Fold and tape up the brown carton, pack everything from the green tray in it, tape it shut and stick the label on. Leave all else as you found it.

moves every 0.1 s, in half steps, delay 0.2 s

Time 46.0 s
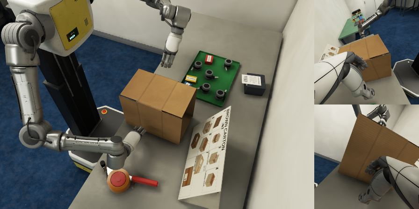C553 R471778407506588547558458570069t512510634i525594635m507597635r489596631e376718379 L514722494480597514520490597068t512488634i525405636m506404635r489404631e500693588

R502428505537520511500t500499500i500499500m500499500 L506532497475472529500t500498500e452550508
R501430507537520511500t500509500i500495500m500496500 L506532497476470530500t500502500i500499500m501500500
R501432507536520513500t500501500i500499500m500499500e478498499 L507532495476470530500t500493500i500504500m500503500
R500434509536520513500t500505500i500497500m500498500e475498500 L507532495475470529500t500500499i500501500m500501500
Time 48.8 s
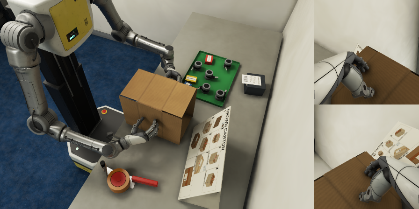C553 R490756418544494590586476456060t512513634i525589635m507589635r489590631e370733405 L518755473456506411414524545059t512487634i525411636m507412635r489411631e446736571

R506496517 L488496484
R507484520498500499500e499496493 L488486484497502501500t500501500
R507470520497500501500e493492484 L490474485
R507468516499498506500t500501500 L489470483499502506500
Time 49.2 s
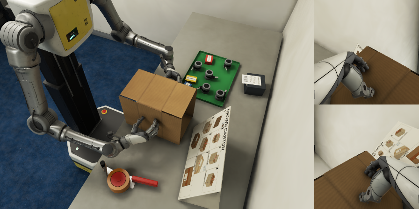C553 R491756418545495589586476455060t512512634i525588635m507588635r489590631e370734405 L518755472456506410413524544060t512487634i525411635m507411635r489411631e446736570

R508470514502498513500 L491472479504500514500
R513462510508498523500 L493464476508500523500i501500500
R516452504513498530500t500501500 L496454470510502531500m500499501
R517452503514498533500 L497454469513500535500t500499500e552470550
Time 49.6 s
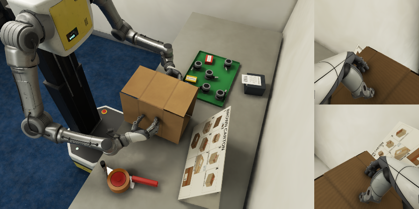C553 R492750417545498589588484456060t512513634i525589635m507589635r489590631e367731399 L518750471457504410411517543060t512488634i524412635m506412635r489411631e446736573

R517456503515498536500i500501501m500501501 L497458469515500536500e563462551
R516462504515498536500 L497464469514500537500
R513466505515498536500t500502500 L496470470512500536500m500499501
R513474505515496536500 L494474469515500536500
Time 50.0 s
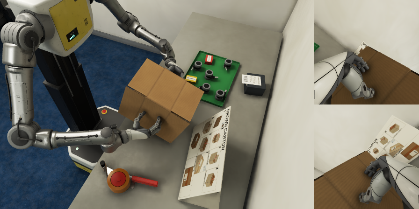C553 R494741414544499590589511456060t512512634i525588635m507589635r489590631e366716378 L521741468457502410410489543060t512487634i525411635m507412635r489411631e456729585

R514480503516496534500 L495480468516500534500e527494485
R512486502517498535500t500501501 L495486468516502534500e515508469
R512490502517498535500t500501501 L492492468515502536500e515510465
R512498502517498535500e565424470 L492498468516500534500m499498501
